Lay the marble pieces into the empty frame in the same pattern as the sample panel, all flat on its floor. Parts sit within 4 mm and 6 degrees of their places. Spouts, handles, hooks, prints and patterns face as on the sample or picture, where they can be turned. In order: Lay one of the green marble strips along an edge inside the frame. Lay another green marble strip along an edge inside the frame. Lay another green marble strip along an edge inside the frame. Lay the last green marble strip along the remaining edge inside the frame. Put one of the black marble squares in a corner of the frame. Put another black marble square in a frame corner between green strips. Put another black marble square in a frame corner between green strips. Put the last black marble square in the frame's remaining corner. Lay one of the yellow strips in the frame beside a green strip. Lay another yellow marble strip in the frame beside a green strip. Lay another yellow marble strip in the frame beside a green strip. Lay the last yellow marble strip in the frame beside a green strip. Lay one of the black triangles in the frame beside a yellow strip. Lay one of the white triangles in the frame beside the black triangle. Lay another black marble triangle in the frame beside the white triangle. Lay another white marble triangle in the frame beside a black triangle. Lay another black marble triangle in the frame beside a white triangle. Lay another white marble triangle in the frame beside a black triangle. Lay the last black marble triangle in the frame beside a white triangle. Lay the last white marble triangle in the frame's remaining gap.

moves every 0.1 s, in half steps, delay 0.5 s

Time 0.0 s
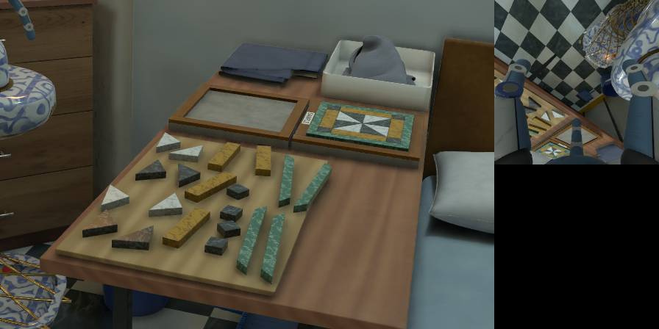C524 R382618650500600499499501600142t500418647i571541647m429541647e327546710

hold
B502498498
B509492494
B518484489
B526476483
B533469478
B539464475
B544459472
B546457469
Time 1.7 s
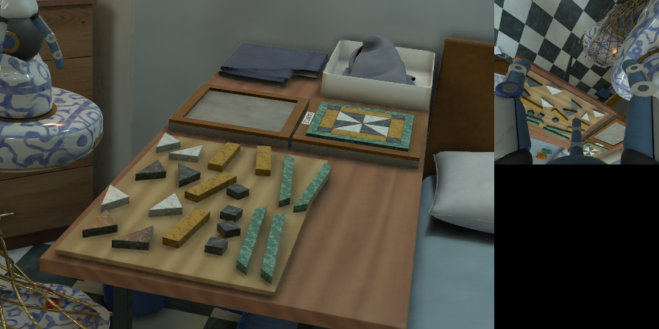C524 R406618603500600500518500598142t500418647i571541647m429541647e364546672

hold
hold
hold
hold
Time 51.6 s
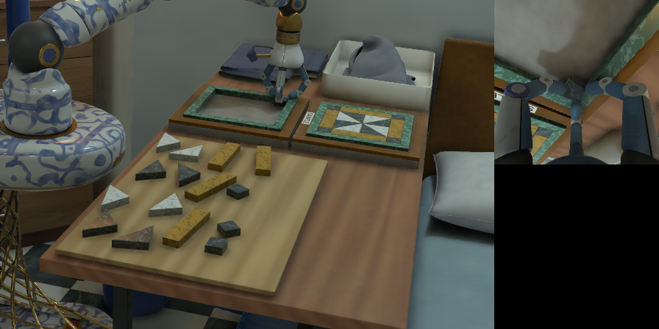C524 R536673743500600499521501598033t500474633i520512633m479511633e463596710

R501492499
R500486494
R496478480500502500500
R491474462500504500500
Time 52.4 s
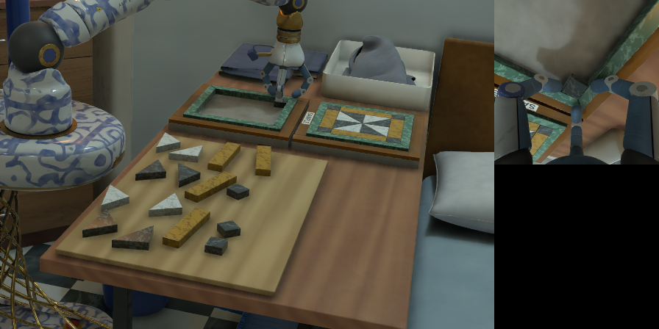C524 R536672743500600499521501598048t500468633i527516633m472516633e463595710

R475498381499514501500e484450461
R475500381499514501500e487456458
R477500379499514501500e489462458
R477500382499514501500e492468458
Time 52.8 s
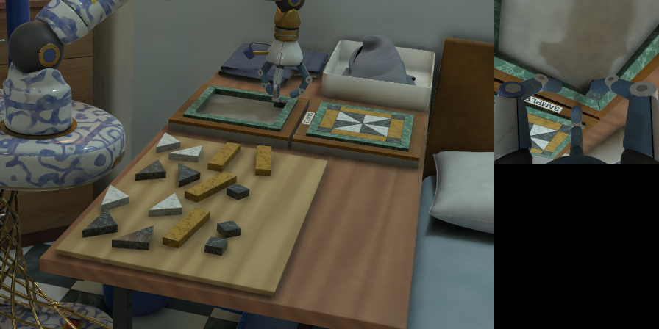C524 R534668729500600500527500596048t500468633i527516633m472516633e459583705

R477498382500514500500e493472456
R477498379500514500500
R477500379499516501500
R477500379499516501500
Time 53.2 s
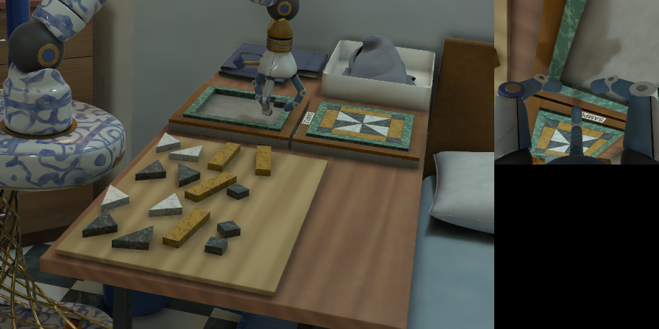C524 R528668700500600500539500592048t500468633i527516633m472516633e454569694

R475500381499514501500e505490459
R477498382499514499500e506494460
R477500382499514499500
R477500382499514501500
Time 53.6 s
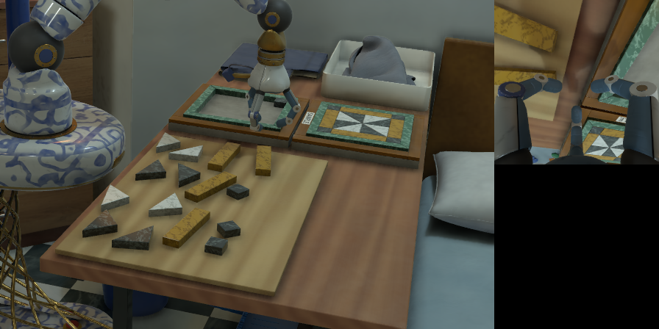C524 R523668677500600501547499588048t500468633i527516633m472516633e453564687

R477504382499514501500
R479510389500514500500
R481518408500512500500e522516463
R486520428497510500500
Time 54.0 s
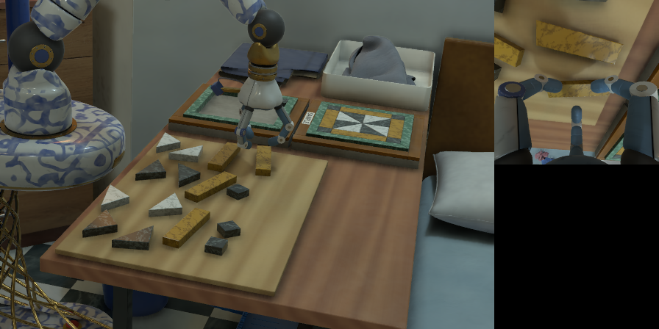C524 R517668647501600500558499581048t500468633i527516633m472516633e454561674

R492518458497506500500
R496514480
hold
hold
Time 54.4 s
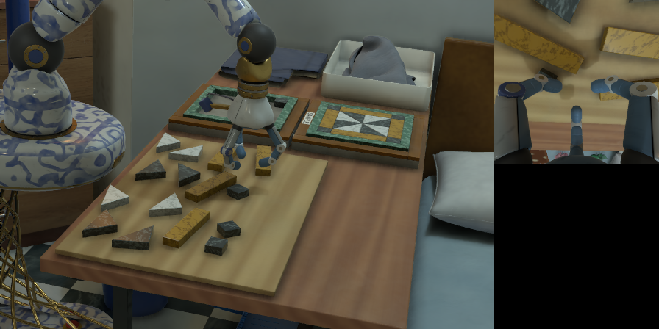C524 R512669622500600501566499575048t500468633i527516633m472516633e459563663

hold
R500500500
hold
hold
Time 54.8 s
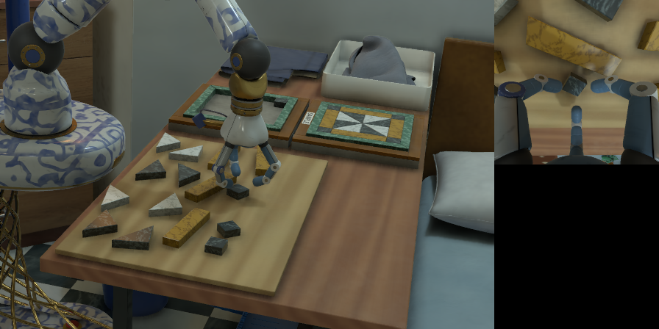C524 R511673614500600500569500573048t500468633i527516633m472516633e461565660

hold
R499506499
R499514499
R499516499
R499512501
R500506500
hold
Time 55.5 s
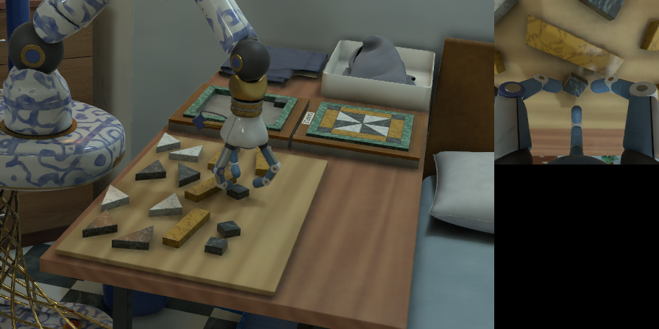C524 R511673614500600500569500573048t500468633i527516633m472516633e461566660

hold
Rt500502500i497498500m502499500
Rt500508500i492495500m507496500
Rt500511500i489494500m511494500
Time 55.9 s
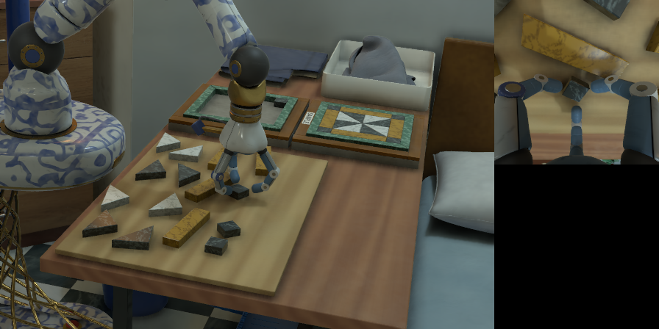C524 R511676614500600500569500573048t500468633i527516633m472516633e462567660

Rt500510500i491495500m511494500
Rt500505500m505497500
Rt500501498i496498496m503499497
Rt500503496i493496494m505497495
Ri492495493m507496494
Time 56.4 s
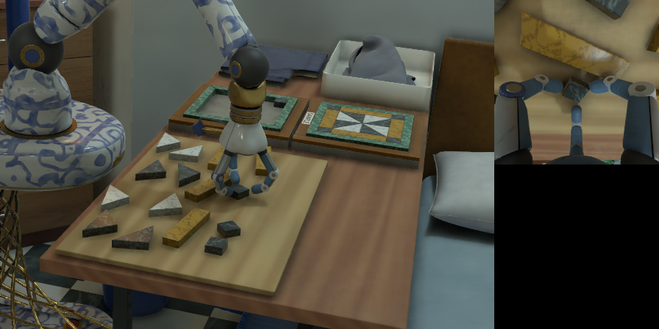C524 R511676614500600500569500573039t500473633i523513633m476514633e462567660

Rm507497496
Rt500504498i492496495
hold
hold
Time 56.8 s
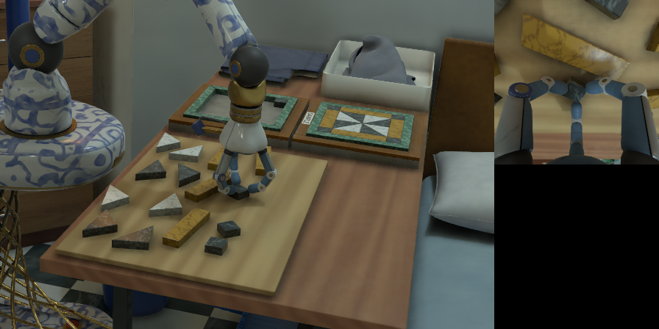C524 R511676614500600500569500573032t500476633i521512634m479512634e462567660

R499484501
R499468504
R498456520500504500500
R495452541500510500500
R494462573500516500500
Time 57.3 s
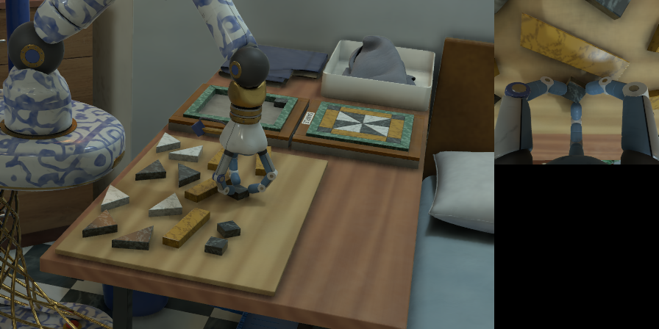C524 R511676614500600500569500573033t500476632i521511633m478512633e462567660

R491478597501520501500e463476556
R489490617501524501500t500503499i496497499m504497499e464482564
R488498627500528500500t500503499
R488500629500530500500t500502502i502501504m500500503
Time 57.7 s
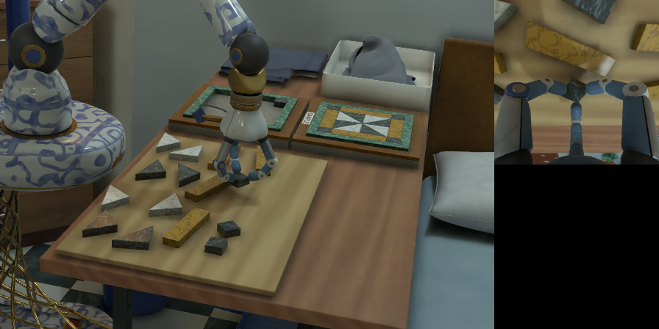C524 R510668618500600500571500570033t500475633i520512633m479512633e457562663

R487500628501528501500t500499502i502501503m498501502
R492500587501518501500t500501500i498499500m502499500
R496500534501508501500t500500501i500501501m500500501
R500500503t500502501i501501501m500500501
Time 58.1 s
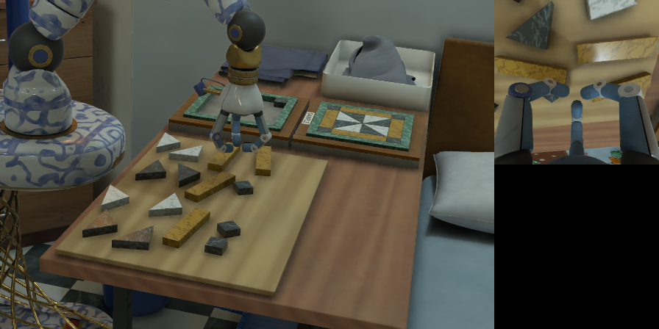C524 R508665643501600499583500556018t500481630i513507629m486508630e448557676

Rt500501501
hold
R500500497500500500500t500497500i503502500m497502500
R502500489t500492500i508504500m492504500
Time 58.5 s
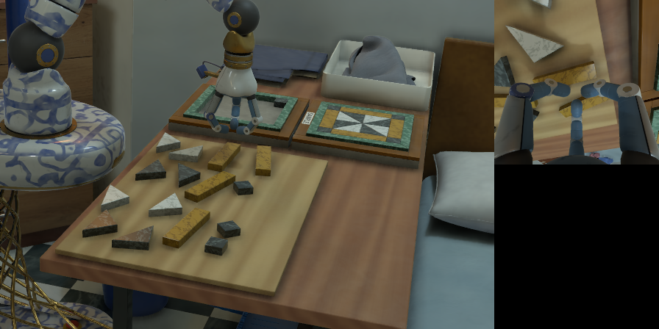C524 R506665661500600499590500544018t500481631i513507631m486508631e443556683

R504502474500502500500t500487500i512507500m488507500
R507502450500504500500t500489500
R512504427500506500500
R515506409500508500500
R519508396500510500500
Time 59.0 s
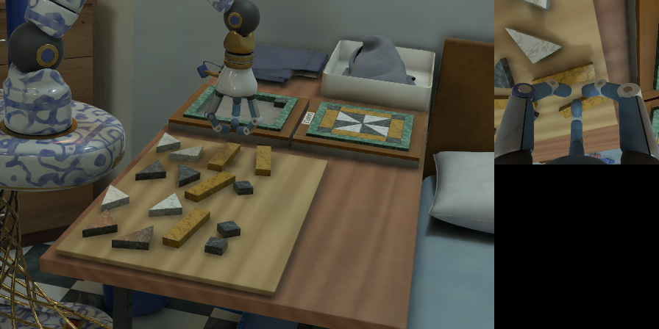C524 R506665661500600500590500543021t500481633i516509632m484509632e443556683

R517512394500510500500e546526461
R516516399499508499500e546530461
R514520416499506499500e539528463
R509524436499504499500e532526467
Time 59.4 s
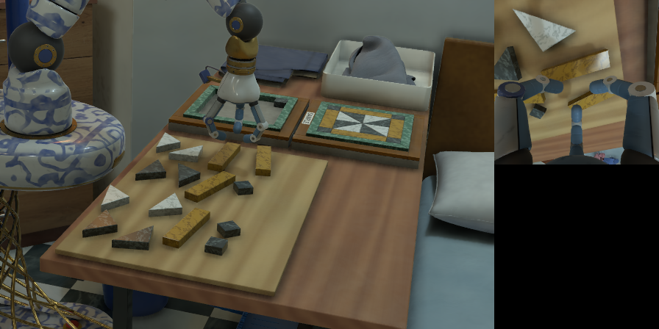C524 R508666648500600500592500540046t500469633i526515633m474515632e449558677

R505522462499504499500
R503516481
hold
hold
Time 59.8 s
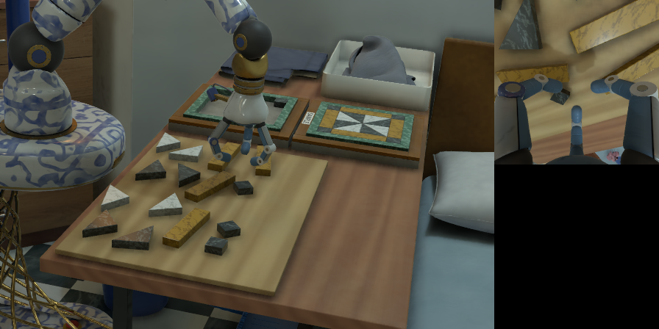C524 R512669626499600500594500534047t500468633i527516633m473516632e459564668

hold
hold
R500500500
hold
